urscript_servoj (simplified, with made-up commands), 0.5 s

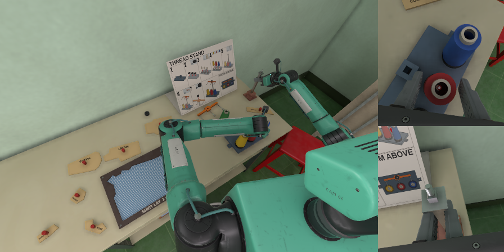R joints 51 35 -39 76 -126 54 -2, 832 -289 149, 70 30 -64, 39 -92 0, 11. L joints 68 6 -88 103 -137 73 51, 508 -176 98, 37 -38 -85, -73 -68 -1, 54. Torso joints 650. Base. Camera 51 298 913, 54 -13 -83, -16 -99 5
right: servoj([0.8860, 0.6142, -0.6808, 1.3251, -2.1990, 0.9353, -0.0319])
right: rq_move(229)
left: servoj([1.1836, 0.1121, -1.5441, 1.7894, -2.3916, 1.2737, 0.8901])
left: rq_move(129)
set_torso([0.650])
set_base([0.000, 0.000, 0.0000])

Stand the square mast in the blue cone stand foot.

right: servoj([0.9341, 0.6273, -0.6755, 1.3607, -2.1893, 1.0017, -0.0036])
right: rq_move(254)
left: servoj([1.2371, 0.1255, -1.4913, 1.8289, -2.3223, 1.3259, 0.8785])
set_base([0.000, 0.000, -0.0001])
